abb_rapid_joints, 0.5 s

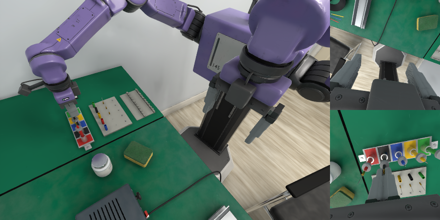R joints 122 22 24 63 122 79 -2, 631 -304 131, 0 0 -100, -17 -98 0, 4. L joints 151 34 55 103 -9 -106 86, 431 137 340, 0 0 -100, 0 -100 0, 94. Torso joints 663. Base. Camera 692 182 600, -51 -44 -74, -71 70 7
T_ROB_R: MoveAbsJ [121.8,22.2,24.3,62.8,122.4,79.1,-2.2], vmax, fine, tool0;
T_ROB_R: g_MoveTo 3.8;
T_ROB_L: MoveAbsJ [150.7,34.2,55.2,102.9,-9.4,-106.2,85.7], vmax, fine, tool0;
T_ROB_L: g_MoveTo 94.0;
Set_torso [663.0];
Set_base [0.0,0.0,0.0];

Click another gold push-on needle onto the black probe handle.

T_ROB_R: MoveAbsJ [121.0,22.3,24.4,62.6,122.3,78.5,-1.9], vmax, fine, tool0;
T_ROB_R: g_MoveTo 15.8;
T_ROB_L: MoveAbsJ [150.6,34.2,55.2,102.9,-9.4,-106.1,85.7], vmax, fine, tool0;
Set_base [0.1,0.0,0.0];
